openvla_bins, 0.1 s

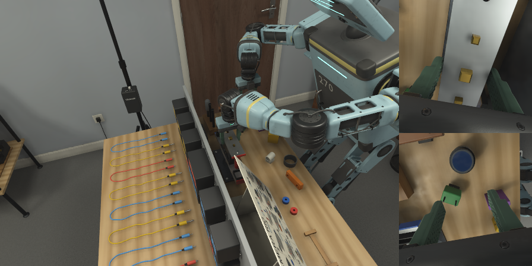R 241 -175 1286, 9 73 68, 97 -23 12, 60. L 134 27 1098, 9 73 68, -97 23 -12, 60. Base. Camera 937, -9 -73 -68

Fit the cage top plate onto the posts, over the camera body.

128 128 128 128 128 128 138 128 128 128 128 128 128 168 128 128 128
